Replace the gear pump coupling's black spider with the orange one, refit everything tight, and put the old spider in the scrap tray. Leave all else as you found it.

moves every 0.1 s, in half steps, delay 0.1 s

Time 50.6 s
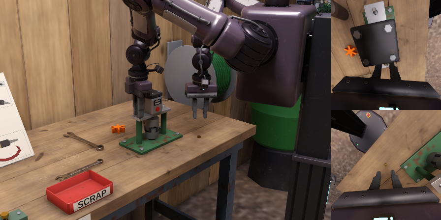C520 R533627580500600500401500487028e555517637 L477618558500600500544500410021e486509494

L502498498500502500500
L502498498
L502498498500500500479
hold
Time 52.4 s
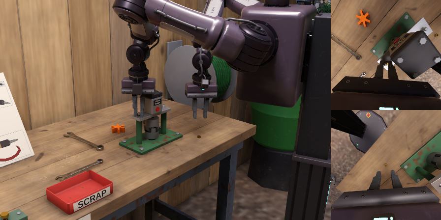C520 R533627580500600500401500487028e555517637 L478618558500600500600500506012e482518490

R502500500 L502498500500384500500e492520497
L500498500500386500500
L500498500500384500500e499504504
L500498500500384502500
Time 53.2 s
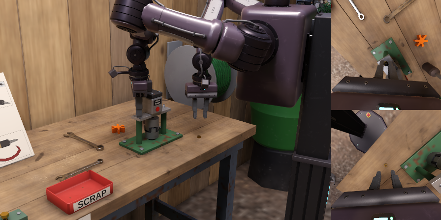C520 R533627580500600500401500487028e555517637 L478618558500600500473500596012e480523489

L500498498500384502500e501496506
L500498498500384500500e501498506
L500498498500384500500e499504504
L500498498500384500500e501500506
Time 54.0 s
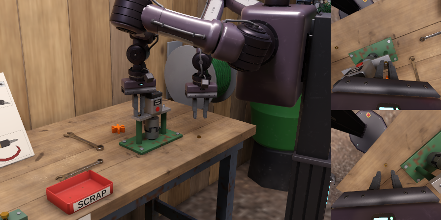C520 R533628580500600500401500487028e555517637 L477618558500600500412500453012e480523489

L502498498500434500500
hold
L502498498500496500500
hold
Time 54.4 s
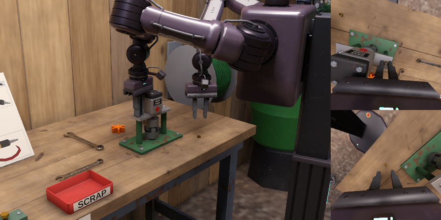C520 R533627580500600500401500487028e555517637 L477618558500600500446500416012e479525488

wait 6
L502498498500500500510
hold
hold
hold
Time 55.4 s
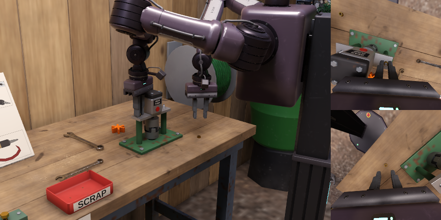C520 R533627580500600500401500487028e555517637 L477618558500600500447500415012e479525488

hold
hold
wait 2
L502500498500550500500e505486509
L502500498500598500500
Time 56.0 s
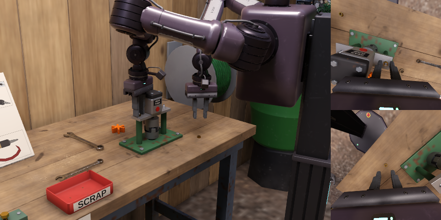C520 R533627580500600500401500487028e555517637 L477618558500600500447500415022e479525488

L502498498500612502500
L504498499500612500500e507478507
L504498501500612500500
L502498500500614500500e510474512
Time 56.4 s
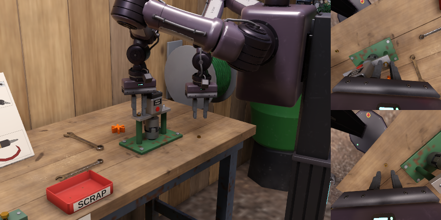C520 R533627580500600500401500487028e555517637 L478618558500600500402500479022e481520489

L500498498500614500500
L500498498500612500500
L502500498500614500500e512476514
L502498500500614502500
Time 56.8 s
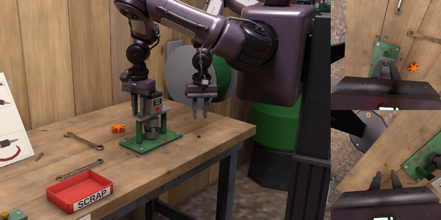C520 R533627580500600500401500487028e555517637 L478618558500600500421500562022e483515491

L502498498500612502500e505490509
L502498498500612500500
L502498498500612500500e500504502
L502498498500614500500
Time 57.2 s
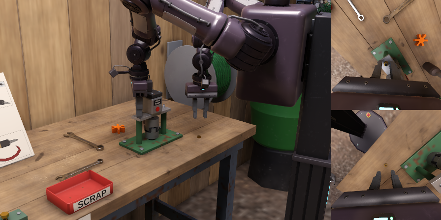C520 R533627580500600500401500487028e555517637 L478618558500600500497500600022e485510493

L502500498500614500500e499504504
L502498500500612500500e496508501
L502500500500614500500e497504504
L500498498500614500500e498506502
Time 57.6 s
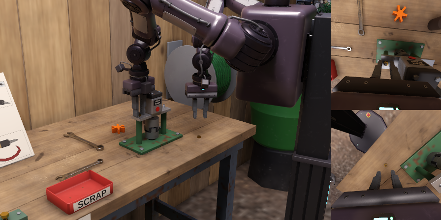C520 R533627580500600500401500487028e555517637 L478618558500600500574500567022e485511493

L502498498500612500500
L502498498500612500500e499502504
L502498498500614500500e499502504
L502500498500614500500e497506504
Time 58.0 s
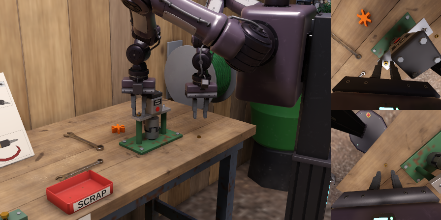C520 R533627580500600500401500487028e555517637 L478617558500600500599500486022e485511492

L502498500500614500500
L502498500500606500500e498504502
L502498498500564500500
L502500498500520500500
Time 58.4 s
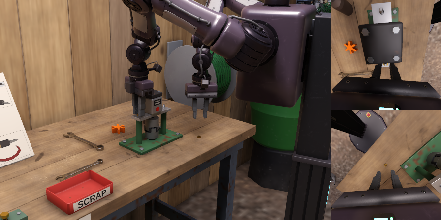C520 R533627580500600500401500487028e555517637 L478617558500600500554500416022e485511493

hold
hold
L502498498500500500478
hold
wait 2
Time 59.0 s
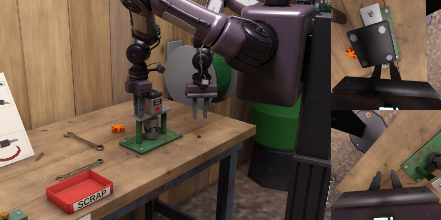C520 R533627580500600500401500487028e555517637 L478618558500600500546500411022e485511492

hold
hold
hold
hold
L502500498500452500500
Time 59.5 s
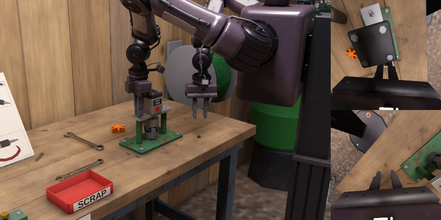C520 R533627580500600500401500487028e555517637 L478618558500600500547500411012e485511492

L502500498500404500500
L502500498500388500500
L502500498500386500500
L502500498500388500500
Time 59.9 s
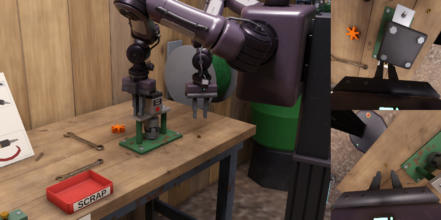C520 R533627580500600500401500487028e555517637 L478618558500600500592500461012e483515491

L502500498500388500500e490524496
L502500498500386500500
L502500498500386500500
L502500498500388500500e494520499
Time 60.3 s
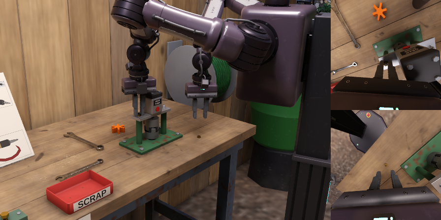C520 R533627580500600500401500487028e555517637 L478617558500600500589500546012e481521489

L502500498502388500500e500500500
L502500498502386500500
L502498498500386500500e501498504
L502498498500388500500
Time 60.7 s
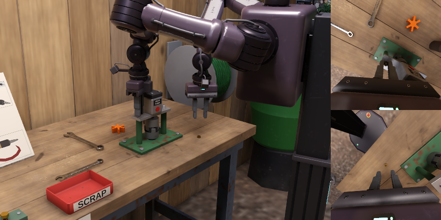C520 R533627580500600500401500487028e555517637 L478617558500600500522500598012e480523488

L502498498500388500500e499500504
L502498498500386500500e501496506
L502498498500386500500e500500502
L502498498500388500500e501500506
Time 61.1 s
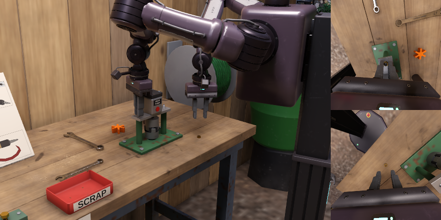C520 R533628580500600500401500487028e555517637 L478617558500600500440500580012e480523489

L502498498500388500500e499504504
L502498498500386500500e501498504
L502498498500388500500
L502498498500388500500e498504502
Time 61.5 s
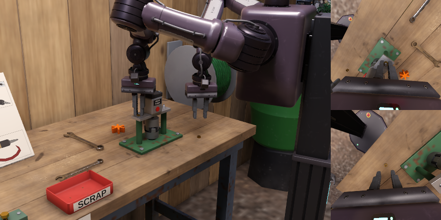C520 R533627580500600500401500487028e555517637 L478617558500600500400500506012e480522489

L502498498500386500500e501496506
L502498498500386500500
L502498498500394500500
L502498498500436500500e498510502
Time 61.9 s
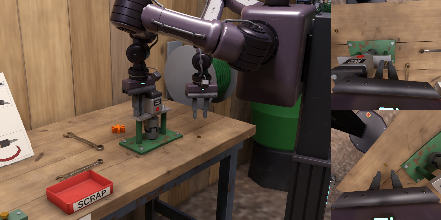C520 R533628580500600500401500487028e555517637 L478617558500600500431500428012e480524488

L502498498500478500500
hold
hold
L502500498500502502510
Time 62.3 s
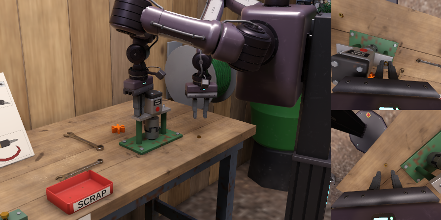C520 R533627580500600500401500487028e555517637 L478617558500600500446500416012e479525488

hold
L502500498500500500500
hold
L502498498
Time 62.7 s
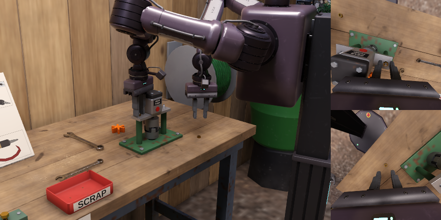C520 R533627580500600500401500487028e555517637 L478617558500600500445500416022e479525488

hold
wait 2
L502498500500548500500
L502498500500598500500
L502498498500612500500e507476507
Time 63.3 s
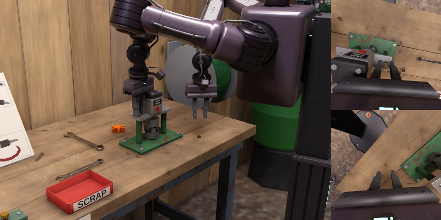C520 R533627580500600500401500487028e555517637 L478617558500600500433500425022e479524488

L502500498500612500500
L502498498500612500500
L502498498500614500500e510476512
L502500500500614500500
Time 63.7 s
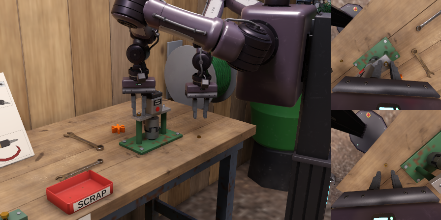C520 R533627580500600500401500487028e555517637 L478617558500600500400500502022e481520489

L502498500500614502500
L502498498500612500500e512474514
L502498498500612500500
L502498498500612500500
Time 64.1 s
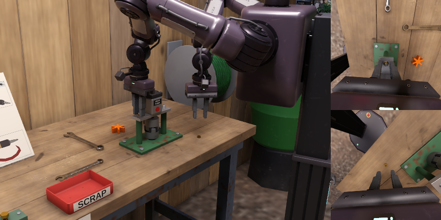C520 R533627580500600500401500487028e555517637 L478617558500600500438500578022e484514492

L502500498500614500500e503494507
L500498500500614500500e498506502
L500498498500612500500
L502498498500612500500e500502502
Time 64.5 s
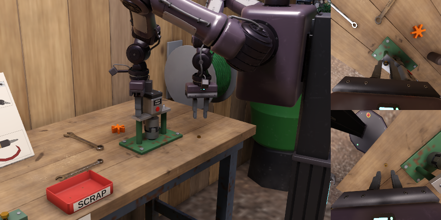C520 R533628580500600500401500487028e555517637 L478617558500600500520500598022e485511493

L502498498500614500500
L502500498500614500500e496506501
L502498500500612500500
L502500498500612500500e499502504
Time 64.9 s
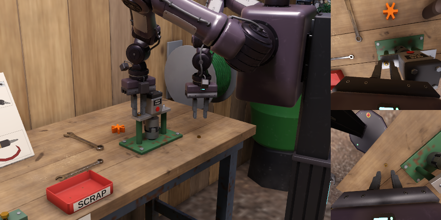C520 R533627580500600500401500487028e555517637 L478617558500600500588500548022e485511493

L502498498500614500500e498504502
L502500498500614500500e498506502
L500498500500614500500
L502498498500612500500e501500504
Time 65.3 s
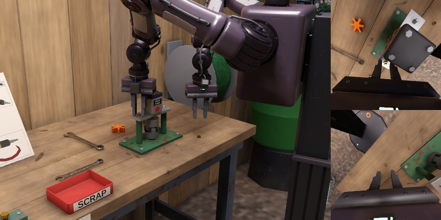C520 R533627580500600500401500487028e555517637 L478617558500600500593500463022e485511493

L504498501500604500500
L502500498500566500500
hold
hold
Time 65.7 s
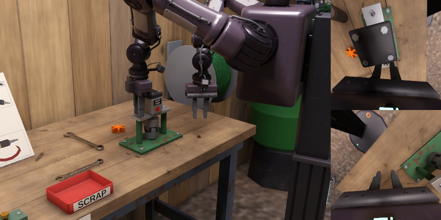C520 R533627580500600500401500487028e555517637 L478617558500600500546500411022e486509493

L502498500500500500500
hold
L502498498500500500478
hold
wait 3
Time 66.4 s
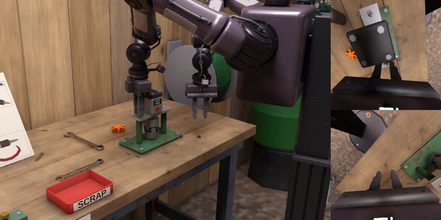C520 R533627580500600500401500487028e555517637 L478617558500600500545500411022e486509493

hold
hold
hold
L502500498500452500500
L502500498500406500500
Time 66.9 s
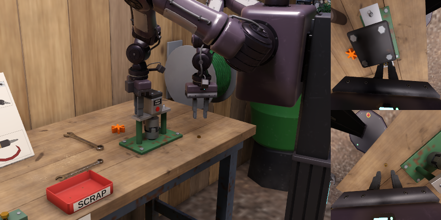C520 R533627580500600500401500487028e555517637 L477617558500600500545500411012e486509493

L502500498500392500500
L502500498500392500500
L502500498500390500500
L502500498500390500500
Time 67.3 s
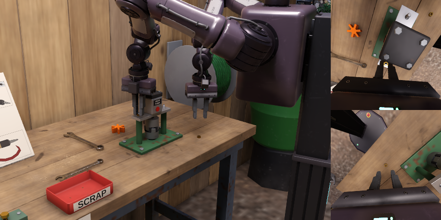C520 R533627580500600500401500487028e555517637 L477617558500600500595500468012e483515491

L502500498502392500500e492522499
L502500498502392500500
L502500498500390500500
L502500498500390500500
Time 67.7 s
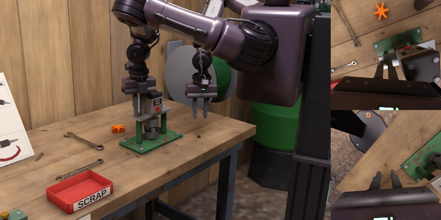C520 R533627580500600500401500487028e555517637 L478617558500600500587500549012e481520489

L502500498500392500500e498506502
L502500498500392500500e501498506
L502500498500390502500
L502500498500390500500e500502502
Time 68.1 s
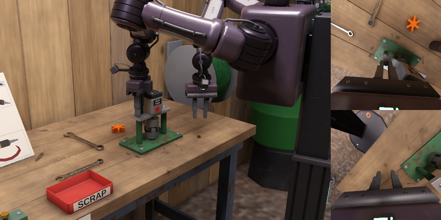C520 R533627580500600500401500487028e555517637 L478617558500600500522500598012e480522489

L502500498500390500500
L502500498500392500500e501496504
L502498498500392500500e501494504
L502500498500390500500e501496506
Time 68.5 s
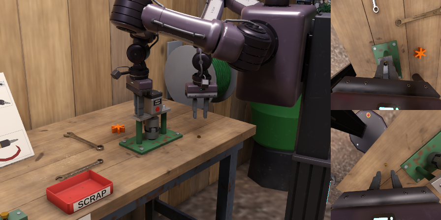C520 R533627580500600500401500487028e555517637 L478617558500600500441500581012e480523488

L503498496500390500500e501498504
L503498496500392500500
L503496496500392500500e501500506
L502494498500398500500
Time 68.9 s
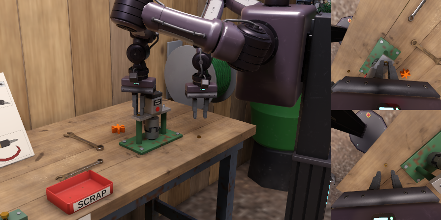C520 R533628580500600500401500487028e555517637 L478617558500600500401500510012e480523488

L502494498500438500500
L502498498500480500500
hold
hold
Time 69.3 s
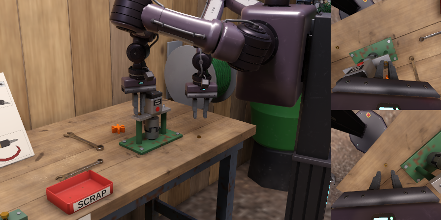C520 R533627580500600500401500487028e555517637 L478616558500600500407500462012e480523488

R498482498500516500540 L502480498e509474508
R492464497500536500540 L503464494e514456500
R490446496500554502540 L506466477500504500500e511468482
R487432496500568500540 L509478457500508500500
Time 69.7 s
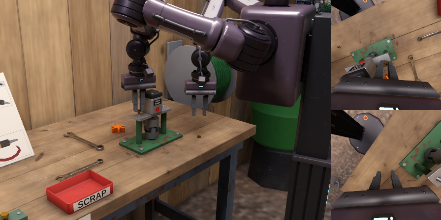C520 R532624580500600500400500500028e557515638 L478613558500600500407500463012e481518488

R479420493500580500540 L511488433500514500500
R473414492500588500533 L512498413500518500500
R467420491500592498500e510472489 L514510403500522500500
R459430489500594498500e502464476 L516522403500524500500
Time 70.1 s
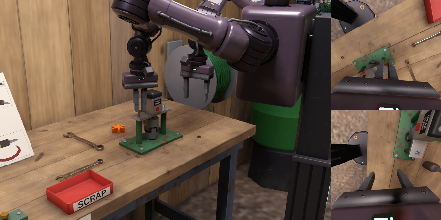C520 R527607579499600500418500557072e562510639 L480610544500600500404500472012e483517474

R447446487500594500500e489466466 L513548421500526500500
R437460486500594500500e478476462 L510574441498528500500
R428476484500594500500e467482452 L505590468498526500500
R419488485500592500500e455496450 L502594490500522500500
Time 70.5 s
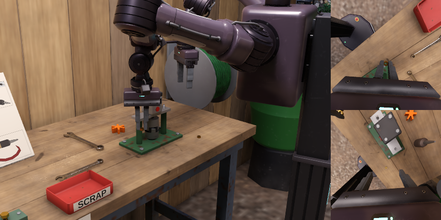C520 R516594576500600500476500597076e560503632 L482621526500600500400500492012e485522458

R419494485500584500500e451510453 L502584498500518502500e482558511
R428500484500576500500e460502449 L504572499500514502500e485568504
R442500484500564502500e469500452 L504556499500508500500
R454496486502550502500 L504538501
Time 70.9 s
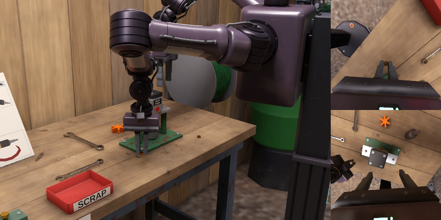C520 R497593572501600500541500591076e551502621 L482640524500600499400500507012e482534460

R469498493500536502500 L504524503
R480498497500524502500 L504514503e498522502
R492500501500512500500 L502506502e500518498
R500500500e495504495 Le500504500
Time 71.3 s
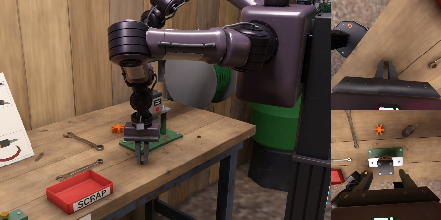C520 R489592570500600500566500575076e547504615 L482647524500600500400500508012e481539461

hold
L502500500
hold
hold
